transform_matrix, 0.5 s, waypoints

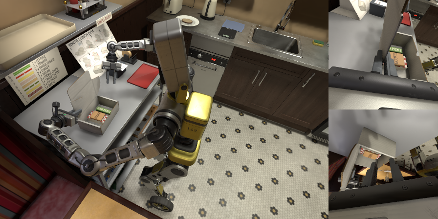R 488 -146 160, -17 59 -79, -77 -58 -27, 30. L 555 106 128, -3 -91 -41, -100 3 1, 6. Base. Camera -33 612 938, 14 -64 -75, -95 -30 9
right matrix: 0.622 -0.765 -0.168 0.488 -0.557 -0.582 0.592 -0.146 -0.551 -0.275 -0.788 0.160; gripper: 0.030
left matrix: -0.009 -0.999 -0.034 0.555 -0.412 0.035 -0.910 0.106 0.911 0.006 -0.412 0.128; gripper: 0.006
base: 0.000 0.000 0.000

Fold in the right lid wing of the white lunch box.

right matrix: 0.028 -0.999 -0.020 0.547 -0.423 -0.030 0.906 -0.176 -0.906 -0.017 -0.423 0.165
left matrix: -0.008 -0.999 -0.034 0.555 -0.410 0.034 -0.911 0.106 0.912 0.006 -0.410 0.129; gripper: 0.000
